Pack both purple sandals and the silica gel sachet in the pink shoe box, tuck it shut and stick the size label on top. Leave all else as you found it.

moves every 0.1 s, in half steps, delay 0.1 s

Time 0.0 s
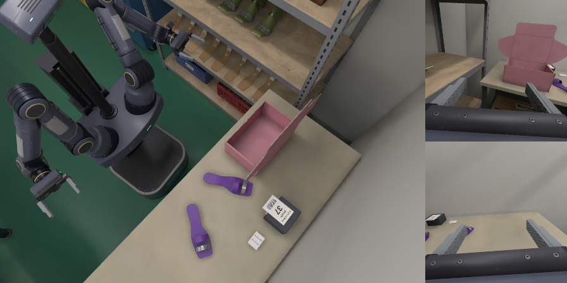C569 R358756287571507430430496429110e350688357 L475779478589507455455498411110e376713493

hold
B503503503
B511512511
B521524521
B530535530
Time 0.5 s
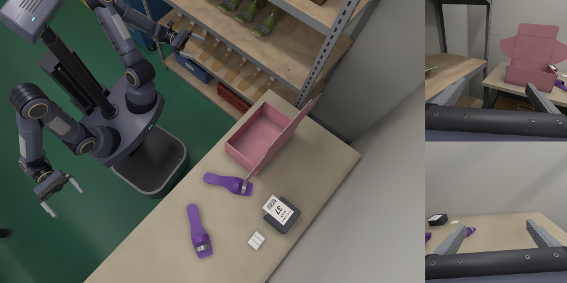C569 R367756288573507432432497426110e358688358 L478778482591507458458499409110e380713495

L509504502 B535541535
B537542537
B534539534
B527531527
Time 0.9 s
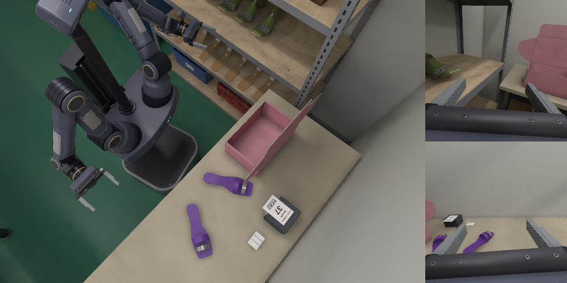C569 R404756296580507440440496420110e386688364 L494779500594507468468498405110e393713502

B518521518
B508510509
hold
hold
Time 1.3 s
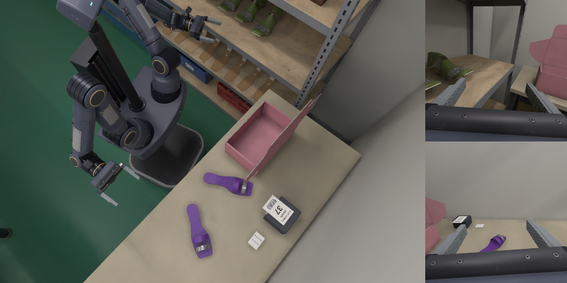C569 R414756298582507443443496418110e394688366 L497779506595507471471498404110e397713504

hold
hold
hold
hold
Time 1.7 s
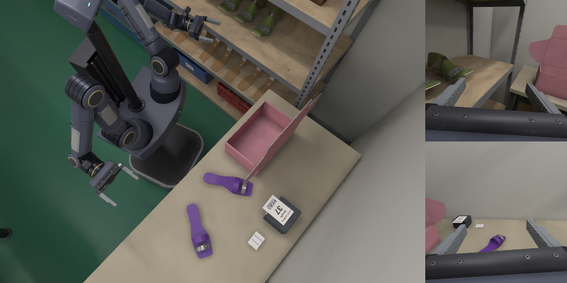C569 R414756299582507443443496418110e394688366 L497779506595507471471498404110e397713504

R500500497
hold
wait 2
R501504498502500501500
R505512497506498502500
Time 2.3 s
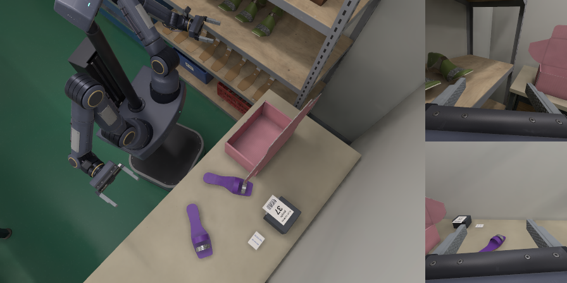C569 R414756298582507443443496418110e394688366 L497779506595507471471498404110e397713504

R513522497512496502500
R518536497517494504500
R523548498523490506500
R528560500528488507500
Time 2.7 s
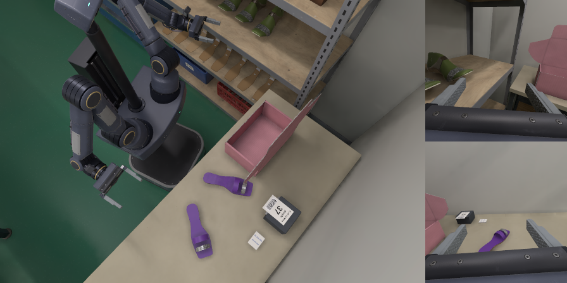C569 R418765298585518450448507415110e391688363 L497779506595507471471498404110e397713504

R537570505532486511500
R542578512535486514500
R547586519537482518500
R549592525536480522500
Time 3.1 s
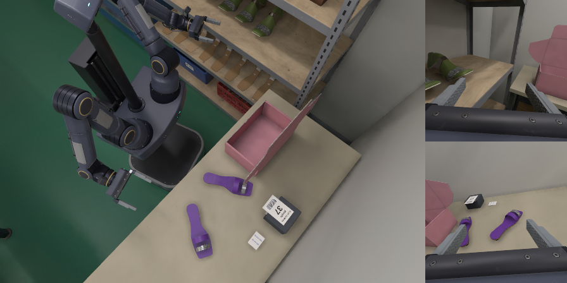C569 R426780300587535465456523413110e384689354 L497779506595507471471498404110e397713504

R551592532533478525500
R550590540531478528500
R551590545527476533500
R550584547521476534500
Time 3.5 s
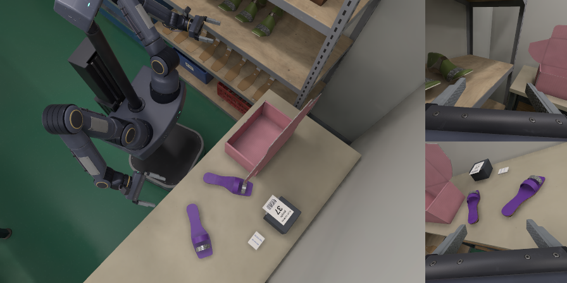C569 R438800309581558491465535413110e377694340 L497779506595507471471498404110e397713504

R550578547514478533500
R551572548509478533500
R551562548501478533500
R553552542494480529500
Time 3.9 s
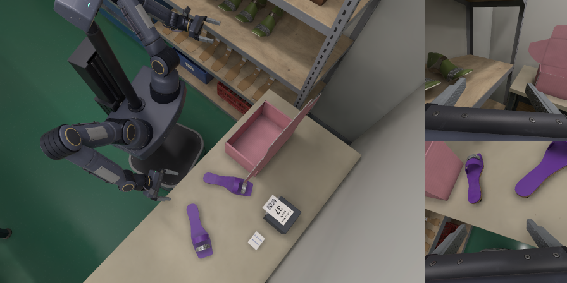C569 R449816319565576508471534410110e378701324 L497779506595507471471498404110e397713504

R559544542488482524500e536544431
R561530536486486517500e538546436
R566520537483488511500e549546442
R571508536479490506500e555546450
